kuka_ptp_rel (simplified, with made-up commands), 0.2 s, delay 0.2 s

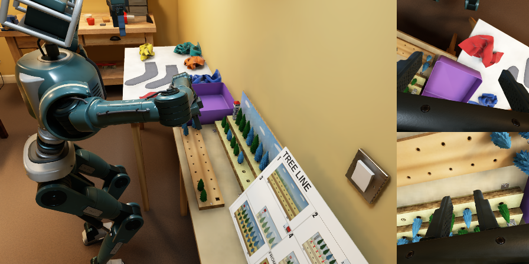R joints 108 39 -112 111 -99 73 -96, 486 -163 112, 31 -6 -95, 20 98 0, 31. L joints 154 31 -99 99 149 -105 72, 269 103 446, 0 0 -100, 0 100 0, 110. Torso joints 332. Base. Camera 86 -974 758, 35 71 -61, 90 -42 3

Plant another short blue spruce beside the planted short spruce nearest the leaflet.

R: PTP_REL {A1 -2.24, A2 -4.65, A3 -0.09, A4 -1.04, A5 -1.83, A6 -0.30, A7 4.04}
